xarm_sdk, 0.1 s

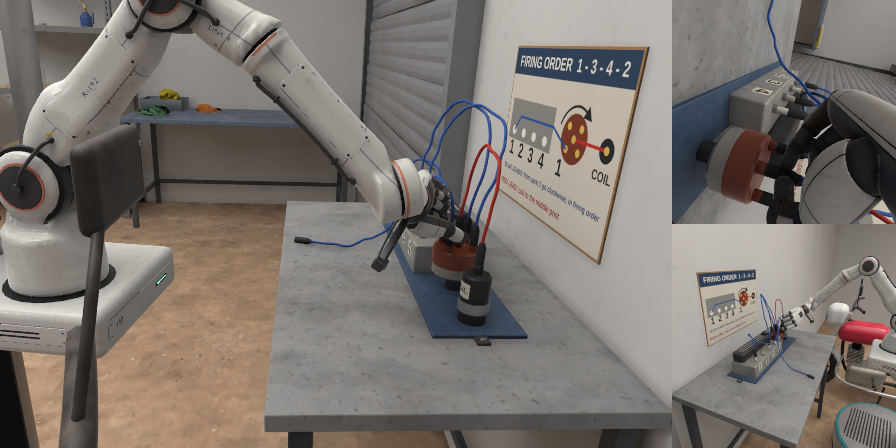R 740 212 132, 78 40 -48, -45 89 1, 1, tips 23 51 153, 26 82 156, 9 64 89, -15 61 79, -32 59 72. Base. Camera 583 -747 474, -7 94 -33, 99 9 4
arm.set_servo_cartesian([739.9, 211.9, 132.4, 179.1, 61.6, -154.0])
arm.set_gripper_position(4)
arm.move_thumb(22.9, 50.9, 153.3)
arm.move_index(25.6, 82.0, 156.3)
arm.move_middle(9.0, 63.8, 88.6)
arm.move_ring(-14.5, 61.3, 79.3)
arm.move_little(-31.6, 59.4, 72.3)
base.move(0.0, 0.0, 0.0)

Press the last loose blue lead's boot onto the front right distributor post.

arm.set_servo_cartesian([741.0, 211.8, 131.9, 179.1, 61.8, -154.0])
arm.set_gripper_position(19)
arm.move_thumb(22.8, 49.2, 153.4)
arm.move_index(25.5, 84.4, 156.4)
arm.move_middle(9.0, 63.7, 88.6)
arm.move_ring(-14.7, 61.4, 78.8)
arm.move_little(-31.4, 59.2, 72.7)
base.move(0.1, -0.1, 0.0)
